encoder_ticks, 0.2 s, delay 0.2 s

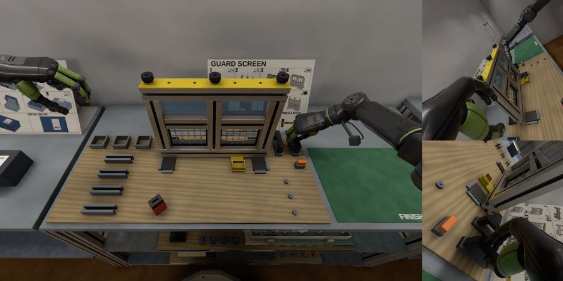R joints 71 43 -85 44 128 -64 -110, 602 -330 68, 30 0 -96, 1 100 0, 13, tips 14 34 124, 24 61 125, 6 62 125, -10 42 56, -22 41 51. L joints 112 76 -104 88 145 -68 -65, 465 322 342, 12 -32 -94, -32 88 -34, 43, tips 15 -18 125, 23 -76 125, 6 -75 125, -10 -41 66, -22 -39 60. Torso joints 460. Base. Head 0 49. Camera 102 1 626, 66 0 -75, 0 -100 0
2855,2535,1083,2547,3503,1325,795,13,14,34,124,24,61,125,6,62,125,-10,42,56,-22,41,51,3324,2910,865,3050,3696,1271,1309,43,15,-18,125,23,-76,125,6,-75,125,-10,-41,66,-22,-39,60,460,0,0,2048,2048,2602

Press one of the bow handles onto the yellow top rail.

2924,2647,1040,2773,3459,1407,988,0,17,49,118,23,53,122,6,55,122,-10,42,56,-21,41,51,3324,2912,864,3053,3696,1273,1309,43,15,-18,125,24,-76,125,6,-75,125,-10,-41,65,-21,-39,59,461,0,0,2048,2048,2601
